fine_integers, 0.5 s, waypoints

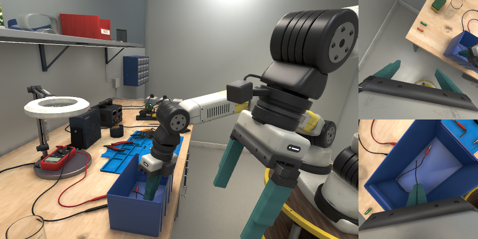R 723 268 72, 21 7 -98, -49 -85 -17, 2. L 523 482 269, 24 9 -97, 29 -96 -2, 110. Camera 591 765 498, 11 -94 -32, -99 -14 7
72337,26831,7163,-28994,7986,-2812,167,52324,48239,26887,-30306,-4395,-3912,11000

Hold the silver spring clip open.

72396,26773,7175,-28957,7967,-2880,2367,52335,48219,26889,-30323,-4208,-3958,11000
